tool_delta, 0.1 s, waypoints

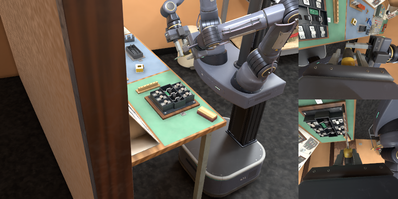R 164 838 1340, 34 71 -62, 88 0 48, 26. L 174 818 1321, -34 71 62, -33 -71 62, 50. Base. Camera 1915, 0 64 77, 100 0 0

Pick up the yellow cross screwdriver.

R500500500499500499474 L500500499501500500460 B500500500
